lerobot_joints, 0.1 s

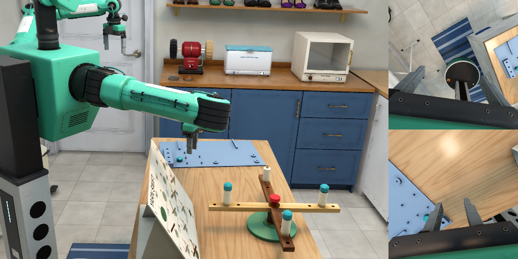R joints 74 81 -89 128 -100 80 -57, 397 -371 138, -1 0 -100, -96 -27 1, 42. L joints 121 43 -102 96 -67 98 -129, 568 251 431, 0 0 -100, 0 -100 0, 110. Torso joints 728. Base. Camera -814 -1265 818, 75 55 -37, 60 -80 4
{"right_j1.pos": 73.6, "right_j2.pos": 80.6, "right_j3.pos": -89.1, "right_j4.pos": 128.1, "right_j5.pos": -100.5, "right_j6.pos": 79.7, "right_j7.pos": -57.2, "right_grip.pos": 39, "left_j1.pos": 120.8, "left_j2.pos": 43.4, "left_j3.pos": -102.5, "left_j4.pos": 95.6, "left_j5.pos": -67.5, "left_j6.pos": 97.6, "left_j7.pos": -128.8, "left_grip.pos": 100, "t1.pos": 728.1, "forward.pos": 0.0, "left.pos": 0.0, "turn_left.pos": 0.0}

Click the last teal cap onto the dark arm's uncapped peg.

{"right_j1.pos": 72.7, "right_j2.pos": 71.7, "right_j3.pos": -88.6, "right_j4.pos": 125.7, "right_j5.pos": -102.8, "right_j6.pos": 80.8, "right_j7.pos": -51.5, "right_grip.pos": 39, "left_j1.pos": 120.8, "left_j2.pos": 43.4, "left_j3.pos": -102.4, "left_j4.pos": 95.6, "left_j5.pos": -67.4, "left_j6.pos": 97.6, "left_j7.pos": -128.8, "left_grip.pos": 100, "t1.pos": 728.1, "forward.pos": 0.0, "left.pos": 0.0, "turn_left.pos": 0.0}
